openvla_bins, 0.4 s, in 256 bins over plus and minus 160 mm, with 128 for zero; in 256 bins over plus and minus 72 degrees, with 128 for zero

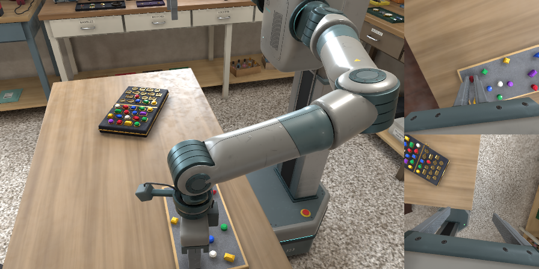R -121 -498 1272, 0 80 60, -21 -59 78, 128. L -16 259 658, 0 80 60, -7 -60 80, 13. Base. Camera 629, 0 -80 -60

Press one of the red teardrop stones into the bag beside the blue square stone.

128 128 128 128 128 128 255 128 120 122 128 128 128 0 128 128 128
